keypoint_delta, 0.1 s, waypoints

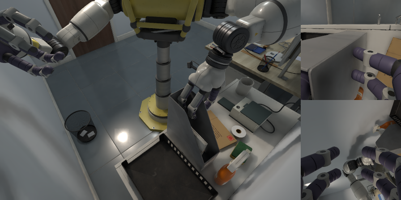R -315 239 396, 93 16 -32, -9 97 22, 50, tips 29 -38 234, 29 38 235, -29 38 235, -29 -37 235. L 154 595 434, -28 94 -20, 77 34 54, 0, tips 30 16 230, 29 -10 228, -29 -12 229, -29 13 229. Camera 796, -4 76 65, 100 6 0

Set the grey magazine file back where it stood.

R500499501500497498499506500t500499500i500500500m500499500r500500500 L500503500496498497503501502t500494498i500509496m500515492r500486493
